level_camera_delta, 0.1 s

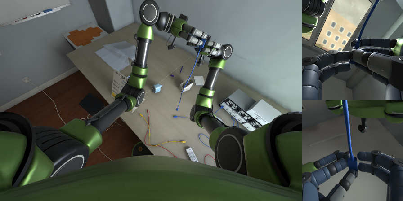R 188 236 360, -53 -54 -66, 82 -11 -56, 17, tips 0 -17 129, 12 16 131, -12 16 131. L 199 224 367, 74 2 -67, 58 46 67, 5, tips 0 12 129, 12 -10 131, -12 -9 131. Base. Head 0 62. Camera 1654, 0 88 47, 100 0 0

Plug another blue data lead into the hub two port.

R500500500500500500491t500505500i500495500m500495500 L500500500500500500495t500497499i500503498m500503498 B500500500 E500500
